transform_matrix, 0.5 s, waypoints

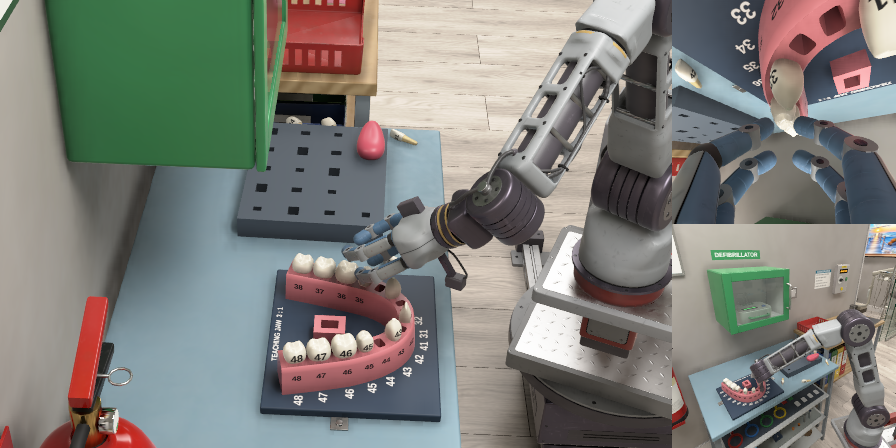R 764 -311 106, -5 -78 -62, 100 -9 3, 17, tips 18 -16 147, 18 17 147, -18 16 146, -18 -16 146. Base. Camera 1925 143 1100, -73 -32 -60, -41 91 3
matrix: 0.078 0.996 -0.052 0.764 0.620 -0.089 -0.779 -0.311 -0.781 0.028 -0.624 0.106; gripper: 0.017; thumb: 0.018 -0.016 0.147; index: 0.018 0.017 0.147; middle: -0.018 0.016 0.146; ring: -0.018 -0.016 0.146
base: 0.000 0.000 0.000

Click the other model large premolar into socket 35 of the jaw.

matrix: 0.078 0.996 -0.052 0.764 0.620 -0.090 -0.780 -0.312 -0.781 0.029 -0.624 0.110; gripper: 0.000; thumb: 0.018 -0.007 0.147; index: 0.018 0.008 0.147; middle: -0.018 0.006 0.147; ring: -0.018 -0.008 0.146
base: 0.000 0.000 -0.001
